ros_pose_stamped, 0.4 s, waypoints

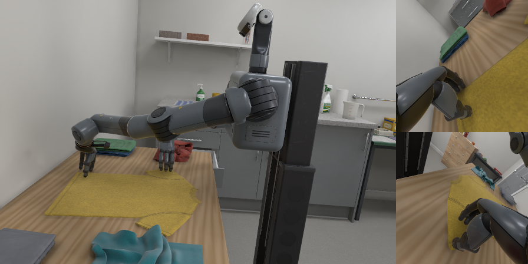R 350 -229 809, -1 -1 -100, -8 100 -1, 43, tips 17 17 124, 26 77 124, 6 77 125, -15 77 121. L 676 -114 803, 13 1 -99, -14 99 0, 44, tips 17 -17 124, 26 -77 125, 6 -77 124, -15 -77 121. Base. Camera 277 1073 1277, -4 -97 -22, -100 2 9
right_pose: {position: {x: 0.3500, y: -0.2286, z: 0.8089}, orientation: {x: 0.039, y: -0.999, z: 0.006, w: 0.005}}
right_gripper: {position: 0.0434}
right_thumb: {thumb_x: 0.0169, thumb_y: 0.0169, thumb_z: 0.1237}
right_index: {index_x: 0.0262, index_y: 0.0766, index_z: 0.1244}
right_middle: {middle_x: 0.0056, middle_y: 0.0770, middle_z: 0.1247}
right_ring: {ring_x: -0.0153, ring_y: 0.0773, ring_z: 0.1212}
left_pose: {position: {x: 0.6759, y: -0.1144, z: 0.8029}, orientation: {x: -0.068, y: 0.995, z: 0.003, w: 0.067}}
left_gripper: {position: 0.0438}
left_thumb: {thumb_x: 0.0171, thumb_y: -0.0169, thumb_z: 0.1236}
left_index: {index_x: 0.0263, index_y: -0.0769, index_z: 0.1247}
left_middle: {middle_x: 0.0056, middle_y: -0.0773, middle_z: 0.1244}
left_ring: {ring_x: -0.0153, ring_y: -0.0772, ring_z: 0.1211}
base: {forward: 0.0000, left: 0.0000, turn_left: 0.000}

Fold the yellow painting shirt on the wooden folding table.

right_pose: {position: {x: 0.3498, y: -0.2291, z: 0.7960}, orientation: {x: 0.039, y: -0.999, z: 0.006, w: 0.005}}
right_gripper: {position: 0.0436}
right_thumb: {thumb_x: 0.0170, thumb_y: 0.0170, thumb_z: 0.1235}
right_middle: {middle_x: 0.0056, middle_y: 0.0771, middle_z: 0.1251}
right_ring: {ring_x: -0.0157, ring_y: 0.0771, ring_z: 0.1212}
left_pose: {position: {x: 0.6754, y: -0.1150, z: 0.7925}, orientation: {x: -0.068, y: 0.995, z: 0.003, w: 0.067}}
left_gripper: {position: 0.0440}
left_thumb: {thumb_x: 0.0172, thumb_y: -0.0166, thumb_z: 0.1236}
left_index: {index_x: 0.0261, index_y: -0.0770, index_z: 0.1247}
left_middle: {middle_x: 0.0056, middle_y: -0.0774, middle_z: 0.1244}
left_ring: {ring_x: -0.0157, ring_y: -0.0770, ring_z: 0.1211}
base: {forward: 0.0001, left: 0.0000, turn_left: 0.000}
